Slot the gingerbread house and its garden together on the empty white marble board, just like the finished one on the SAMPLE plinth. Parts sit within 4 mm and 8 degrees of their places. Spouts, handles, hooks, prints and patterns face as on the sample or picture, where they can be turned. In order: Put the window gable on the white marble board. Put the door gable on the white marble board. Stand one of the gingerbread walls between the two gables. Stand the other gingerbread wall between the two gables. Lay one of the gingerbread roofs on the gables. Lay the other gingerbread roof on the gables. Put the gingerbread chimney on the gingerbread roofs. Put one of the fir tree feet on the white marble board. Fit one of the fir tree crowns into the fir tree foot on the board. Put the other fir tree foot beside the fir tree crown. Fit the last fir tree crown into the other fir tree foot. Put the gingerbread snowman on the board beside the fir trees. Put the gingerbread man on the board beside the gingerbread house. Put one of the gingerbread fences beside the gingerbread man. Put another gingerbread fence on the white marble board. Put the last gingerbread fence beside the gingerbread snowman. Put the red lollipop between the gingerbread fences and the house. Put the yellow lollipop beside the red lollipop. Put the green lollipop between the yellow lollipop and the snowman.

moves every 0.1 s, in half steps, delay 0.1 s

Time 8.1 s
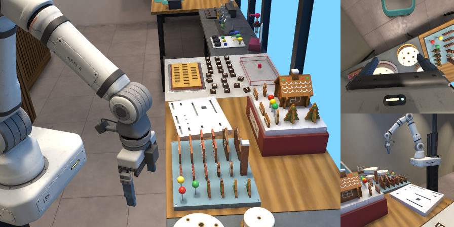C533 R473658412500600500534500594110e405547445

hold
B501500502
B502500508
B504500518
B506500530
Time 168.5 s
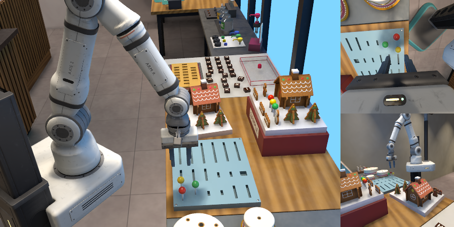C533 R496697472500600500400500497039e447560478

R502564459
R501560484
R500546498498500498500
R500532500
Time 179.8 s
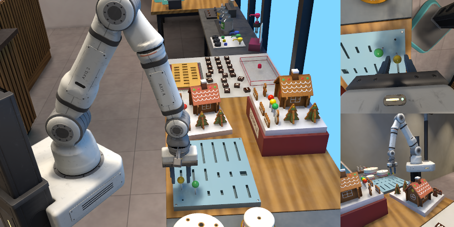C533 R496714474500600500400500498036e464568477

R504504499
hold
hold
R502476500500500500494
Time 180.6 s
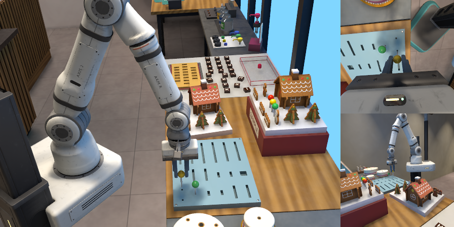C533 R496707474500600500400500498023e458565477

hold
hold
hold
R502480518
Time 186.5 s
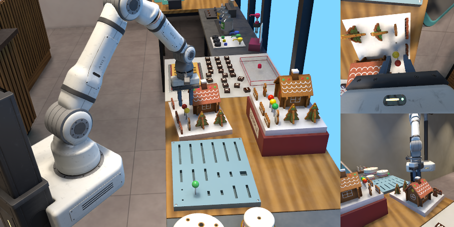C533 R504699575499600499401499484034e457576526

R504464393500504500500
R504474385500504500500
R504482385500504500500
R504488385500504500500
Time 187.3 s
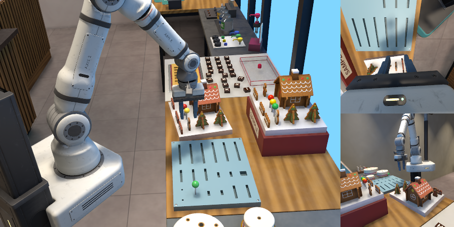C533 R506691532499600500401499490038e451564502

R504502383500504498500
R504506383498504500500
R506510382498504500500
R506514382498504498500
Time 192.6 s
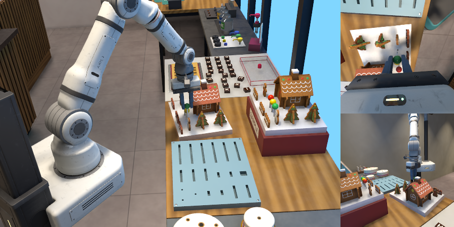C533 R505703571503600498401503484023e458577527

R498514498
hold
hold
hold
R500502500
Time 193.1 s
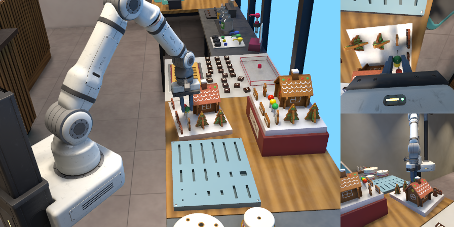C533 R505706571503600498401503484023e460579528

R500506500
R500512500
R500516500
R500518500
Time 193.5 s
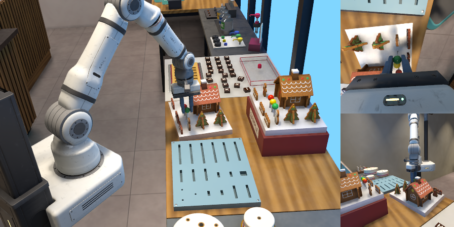C533 R505708571503600498401503484023e460580529

R500520500
R500520498
R500516498
R500510500
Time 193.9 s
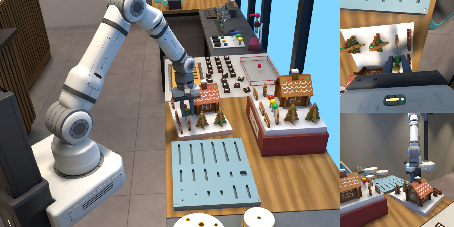C533 R505712571503600498401503483023e462582531

hold
hold
R500500500500500500511
hold
hold
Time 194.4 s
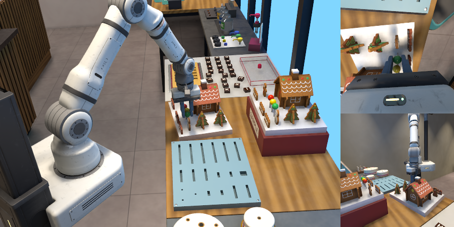C533 R505713571503600498401503483024e462582531

hold
hold
hold
hold
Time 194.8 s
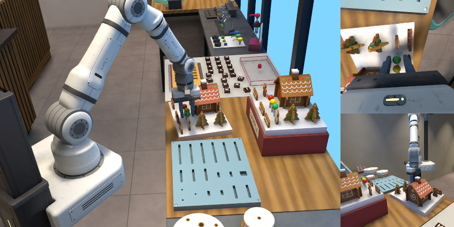C533 R505713571503600498401503484034e462582531

hold
R500474500
R500444500
R500416500
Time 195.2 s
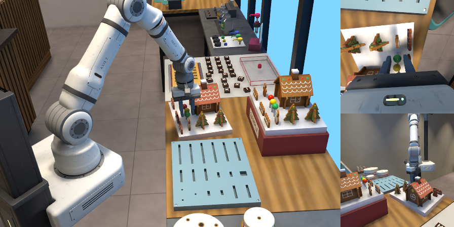C533 R505710572503600498401503484034e462582530

R500404500
R500402500
R500408500500500500536
R500424500
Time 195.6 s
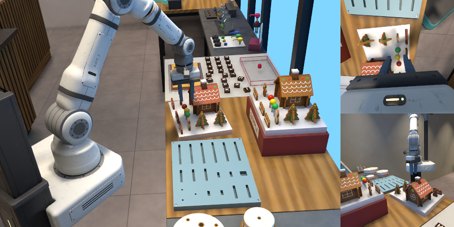C533 R505690571503600498401503484034e454573523

R500440500
R500458500
R500472500
R500488500
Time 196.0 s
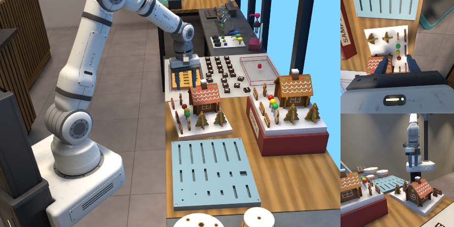C533 R505679571503600498401503484057e449569518

hold
hold
hold
hold
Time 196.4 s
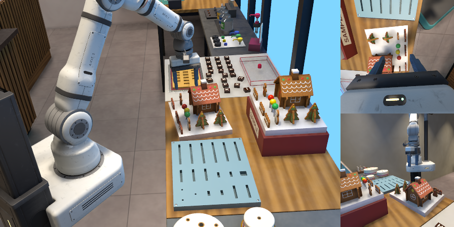C533 R505678571503600498401503484070e449568518

hold
hold
hold
hold
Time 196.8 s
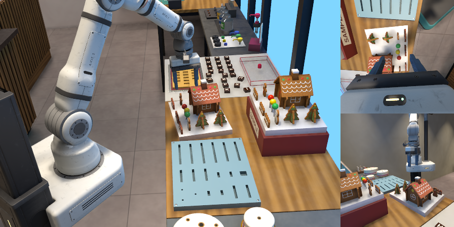C533 R505678571503600498401503484070e449568518

hold
hold
hold
hold
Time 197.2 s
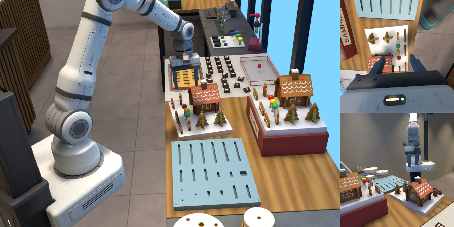C533 R505678571503600498401503484070e449568518

done
